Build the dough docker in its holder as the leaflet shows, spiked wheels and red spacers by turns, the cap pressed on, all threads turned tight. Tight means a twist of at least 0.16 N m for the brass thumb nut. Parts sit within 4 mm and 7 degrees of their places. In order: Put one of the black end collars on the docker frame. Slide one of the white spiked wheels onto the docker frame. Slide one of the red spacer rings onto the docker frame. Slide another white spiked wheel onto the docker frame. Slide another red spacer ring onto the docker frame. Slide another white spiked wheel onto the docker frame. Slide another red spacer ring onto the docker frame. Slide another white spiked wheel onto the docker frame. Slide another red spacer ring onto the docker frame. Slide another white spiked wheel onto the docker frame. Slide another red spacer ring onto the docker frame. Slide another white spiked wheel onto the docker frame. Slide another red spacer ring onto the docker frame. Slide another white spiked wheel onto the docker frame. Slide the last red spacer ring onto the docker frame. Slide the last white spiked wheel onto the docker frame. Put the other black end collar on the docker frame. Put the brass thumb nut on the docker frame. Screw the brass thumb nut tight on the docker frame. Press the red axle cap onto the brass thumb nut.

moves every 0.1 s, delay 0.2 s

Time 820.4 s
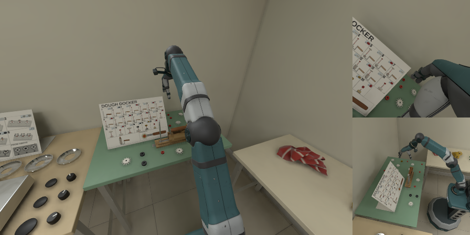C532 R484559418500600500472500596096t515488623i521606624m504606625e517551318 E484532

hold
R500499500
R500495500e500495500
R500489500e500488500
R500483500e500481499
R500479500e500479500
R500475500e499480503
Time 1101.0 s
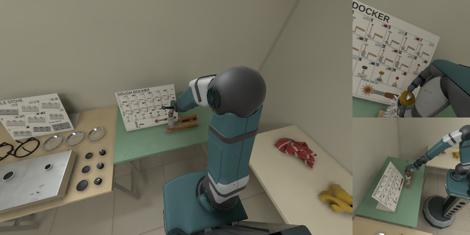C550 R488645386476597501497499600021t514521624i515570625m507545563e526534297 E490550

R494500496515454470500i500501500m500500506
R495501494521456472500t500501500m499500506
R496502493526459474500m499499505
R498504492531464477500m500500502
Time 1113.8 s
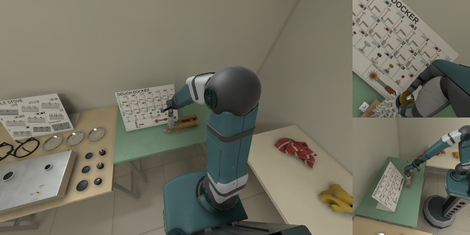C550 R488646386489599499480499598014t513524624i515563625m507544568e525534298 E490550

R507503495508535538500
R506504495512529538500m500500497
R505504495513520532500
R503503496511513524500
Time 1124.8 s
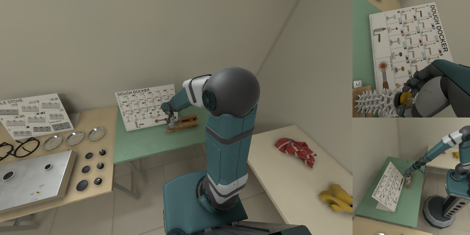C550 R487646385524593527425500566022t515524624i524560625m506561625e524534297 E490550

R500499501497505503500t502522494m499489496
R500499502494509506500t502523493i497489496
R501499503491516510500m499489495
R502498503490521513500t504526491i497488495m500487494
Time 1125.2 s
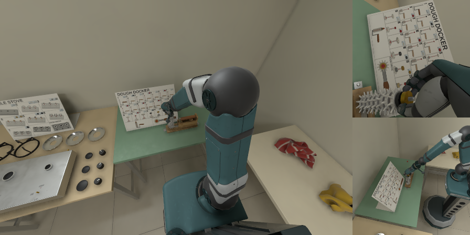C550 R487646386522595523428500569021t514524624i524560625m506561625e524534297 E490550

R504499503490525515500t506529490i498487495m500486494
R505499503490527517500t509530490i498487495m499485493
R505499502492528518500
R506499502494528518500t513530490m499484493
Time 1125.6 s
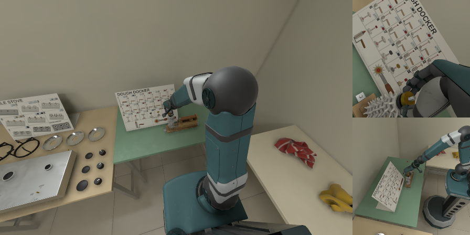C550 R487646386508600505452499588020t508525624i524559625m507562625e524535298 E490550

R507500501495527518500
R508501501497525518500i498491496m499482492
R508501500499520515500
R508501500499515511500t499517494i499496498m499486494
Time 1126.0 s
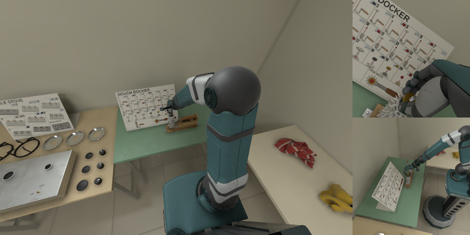C550 R487646386482598498489500599016t517528624i524555624m507564625e525534298 E490550

R507501499499508506500t494498501i500502501m500499500
R506502498t493484504i501506502m501506502
Rt492483504i501508502m501508502
Rt491482503i501508501m501509501
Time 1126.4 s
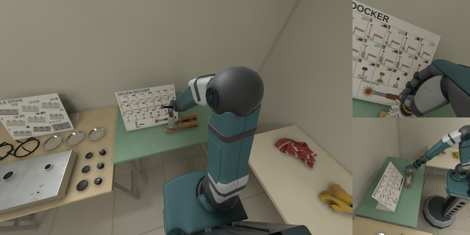C550 R488646387469595502507500600000t525541620i523552622m507559624e526534298 E490550

Rt489475504i501515502m500510500
Rt487472504i500513502m499507500
Rt485470504i500510501
Rt483468503
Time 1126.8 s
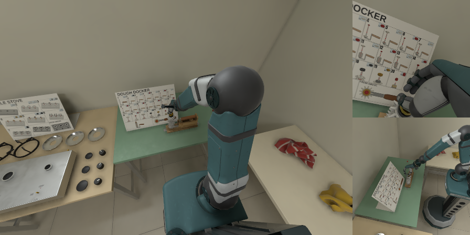C550 R488645387468595503508500600020t527535621i524568625m507572625e526534297 E490550

Rt481466502
Rt479464501i500501500
Rt477463499
Rt475463498
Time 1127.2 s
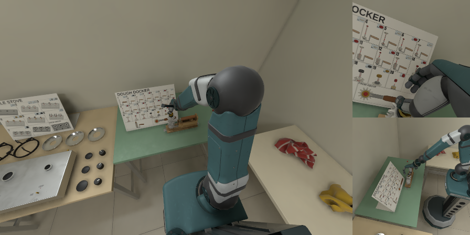C550 R488645388468595503508499600027t525530622i524572625m507573626e526534297 E490550

Rt474466497
Rt498505500
Rt510520503
R499499500t513522503
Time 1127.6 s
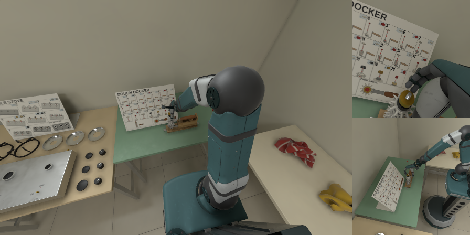C550 R489646386469595502507500600060t502497622i524572625m507573626e526534298 E490550

Rt508514501
hold
hold
R499500500500494495500
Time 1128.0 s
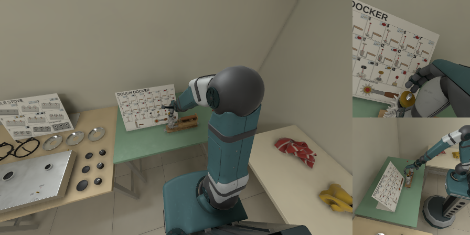C550 R488646386469595502506500600038t514519625i524572625m507573626e526534298 E490550

R498500500500487490500
R496499501501479484500
R495499500503473480500
R495499499506468478500
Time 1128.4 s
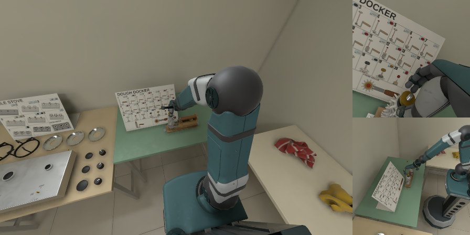C550 R488646386482598498490500599037t515520625i524572625m507573626e525534298 E490550

R495500497508466478500
R495501497511467479500
R496501496513469481500
R497501496512475485500
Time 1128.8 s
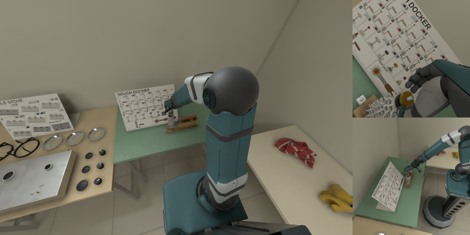C550 R487646386509599506451500587037t515520625i524572625m507573626e524535299 E490550

R498501497509482489500
R499501499505491494500
R499500500502497498500
hold
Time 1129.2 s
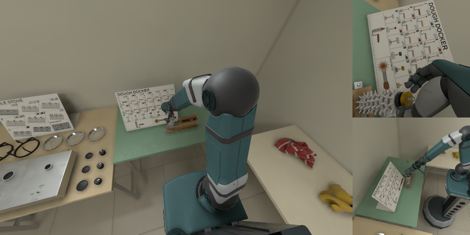C550 R487646386524593527425500566037t515520625i524572625m507573626e524534297 E490550

hold
Rt500506500i500496500m500495500
hold
Rt501501499i500496500m500494499
Ri500496500m500494499
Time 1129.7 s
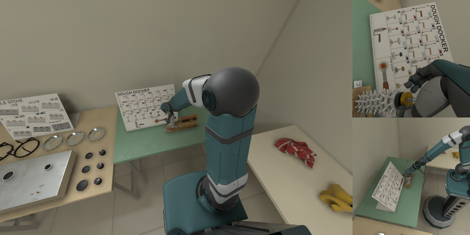C550 R487646386524593527425500566036t515521625i524572625m507572626e524534297 E490550

R500500500i500496500m500495500
Rt500499500i500496500m500496500
Ri500496500m500496500
Ri500496500m499500500
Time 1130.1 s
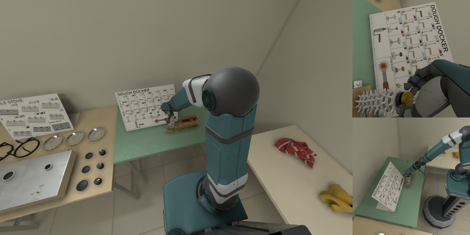C550 R487646385524593527425500566028t515522624i524565625m507564625e524534297 E490550

Ri500495500m500501500
Ri500495500
Rt500502500i500499500
Rt500511499i499497499m500496499
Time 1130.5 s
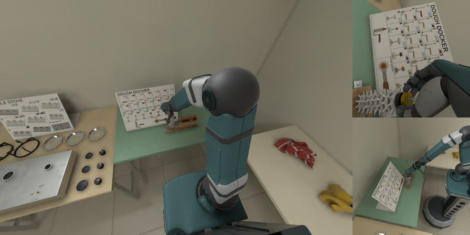C550 R487646385524593527425500566026t515521624i524561625m506563625e524534297 E490550

Rt501516497i498495498m499493498
Ri499494498
R500500500500501500500t501515496i499492497m500492497
R501499501497504503500t501518495i498491496m500491496
R501499502494510506500t501519494i498490496m500490495
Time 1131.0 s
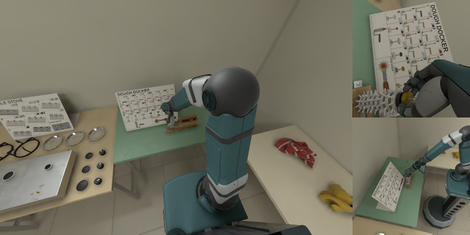C550 R487646385524593527425500566022t516525624i524560625m506563625e524534297 E490550

R501499503491516510500t501519495i498491497
R502498503490522513500t502520494i498491497m499490496
R504498503490525516500t504524493i498490496m499488495
R505499503491527517500t506527492i498489496m499487495
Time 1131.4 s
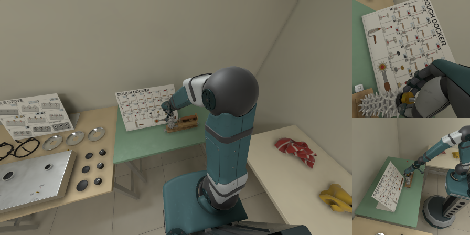C550 R487646386517597514437500578021t513525624i524559625m507563625e524535298 E490550

R506499503492528518500t508528491m499485494
R507500502493528518500
R507500501495527518500t510528491m499484493
R506500500497525518500
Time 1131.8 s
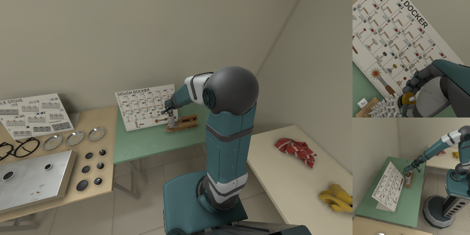C550 R487646386495600499471499596020t510525624i524557624m507564625e525535299 E490550

R507501500499520515500
R507501500500514511500t505519494i498493497m499487495
R506501500500508506500t500506499i500499500m499496499
Rt495497500i501503501m500502501
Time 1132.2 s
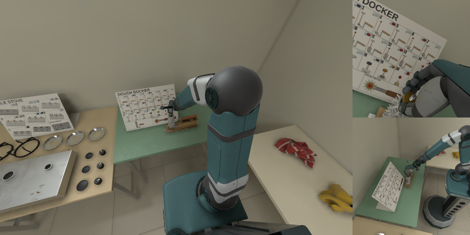C550 R487646386474597500500500600017t516528624i523555624m507564625e526534298 E490550

Rt495495500i501505501m500504501
Rt496494500i500506500m500506500
Rt496492500i501515500m500508500
Ri500517500m499506500
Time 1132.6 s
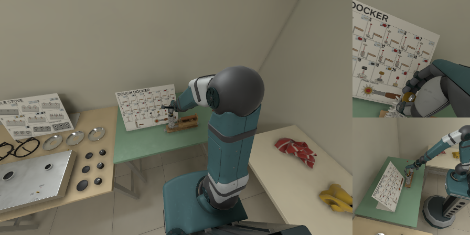C550 R488646386469595502507500600024t517523624i524559625m507566626e526534298 E490550

Rt499499500i499511500
Rt501502500i499502500
hold
Rt501502501i500498501
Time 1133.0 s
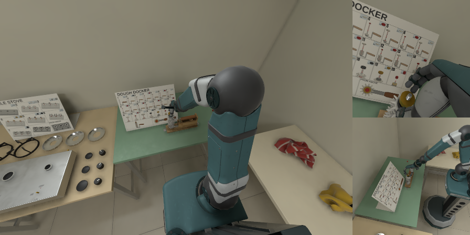C550 R488646386469595502507500600040t514519624i524574625m506573626e526534298 E490550

hold
Rt500501500
R499500500500499499500
R499499500500494495500
R498499500500488490500
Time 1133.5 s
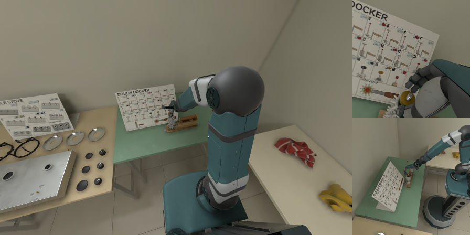C550 R488646386469595502506500600037t515521625i524573626m506573626e526534298 E490550

R496499500501480484500
R495500500503472480500
R494500500506468478500
R495500498508466478500
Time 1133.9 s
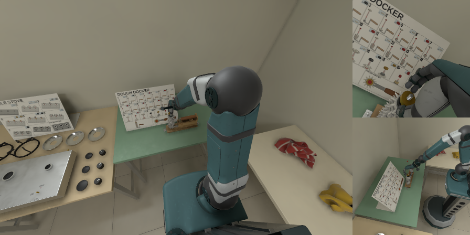C550 R488646386486599498485500599037t515521624i524572626m506573626e525534298 E490550

R495500497511466479500
R496501496513469481500
R497501496512475485500
R498500497509482489500t500505500i500494500m500495500
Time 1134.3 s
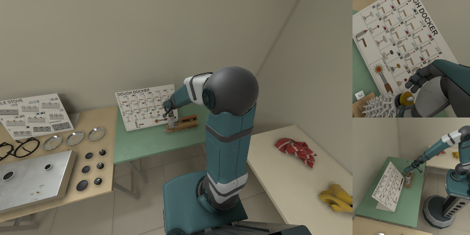C550 R487646386517597515437499578037t515521624i524572626m506573626e524535298 E490550

R499500498505491494500
R499500499502497498500t500505500i500494500m500494500
Rt500499500i500494500m500494500
Ri500494500m500494500
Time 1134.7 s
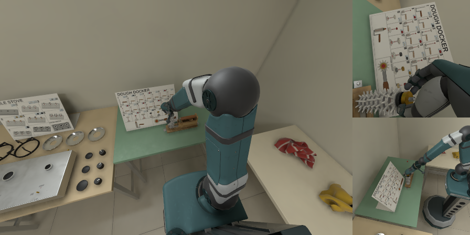C550 R487646385524593527425500566029t515524625i524567626m506569626e524534297 E490550

Ri500493500m500494500
Ri500493500m500500499
Ri500493499
Rt501514498i499495498m500494498
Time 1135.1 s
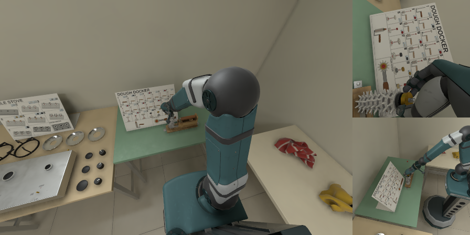C550 R487646385524593527425500566025t515521625i524560626m506563626e524534297 E490550

Rt501523494i498492496m500489496
R501500500500501501500t501517496i498495497m500493498
R501500501497505503500t501518495i498492497m499492497
R501499502494509506500t501520495i498490497m499490496
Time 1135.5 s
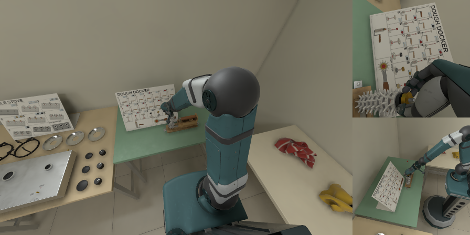C550 R487646385524593527425500566021t516524624i524558625m507562625e524534297 E490550

R501499503491516510500t501521494i498489496m499488495
R503499504490522513500t502522494i498489496
R504499504489525515500t503525492i498489495m500487494
R505499503490527517500t505528491i498488495m499485494
